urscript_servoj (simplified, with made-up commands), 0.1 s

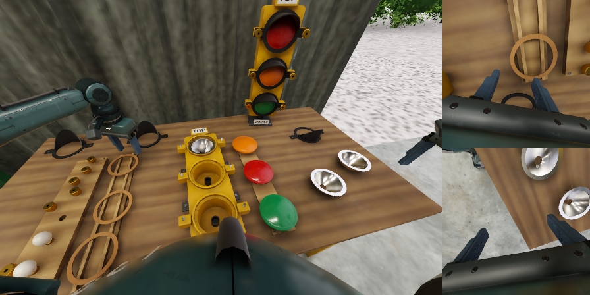R joints 145 95 -126 116 -85 109 -70, 321 -448 1026, 0 0 -100, 100 5 0, 110. L joints 84 63 -83 94 88 -91 23, 477 356 931, 0 -1 -100, 14 99 -1, 60. Torso joints 375. Base. Head 3 44. Camera 111 4 1307, 72 4 -69, 5 -100 0
right: servoj([2.5365, 1.6612, -2.1988, 2.0171, -1.4876, 1.9067, -1.2252])
right: rq_move(0)
left: servoj([1.4605, 1.0929, -1.4572, 1.6382, 1.5272, -1.5833, 0.4003])
left: rq_move(115)
set_torso([0.375])
set_base([0.000, 0.000, 0.0000])
set_head([0.0529, 0.7665])

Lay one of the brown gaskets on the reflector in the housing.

right: servoj([2.5360, 1.6607, -2.1994, 2.0163, -1.4884, 1.9059, -1.2259])
left: servoj([1.4197, 1.1761, -1.4588, 1.6593, 1.5168, -1.5432, 0.3208])
left: rq_move(33)
set_head([0.0525, 0.7655])
